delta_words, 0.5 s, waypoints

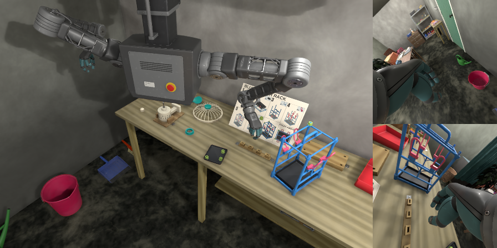R 352 920 1023, 0 100 0, 33 0 -94, 24, tips 15 27 124, 24 66 125, 6 66 125, -10 40 66. L -585 625 1309, -1 100 0, 56 1 83, 26, tips 15 -26 124, 24 -68 126, 6 -67 125, -10 -40 66. Base. Camera 1078, -2 63 78, 100 3 0

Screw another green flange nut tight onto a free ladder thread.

R left 163 down 99 away 17 ccw 27 close 1t500500500i500500500m500499500r500500501 L right 0 open 1t500501500i500499500m500499500r500500500 B500500500
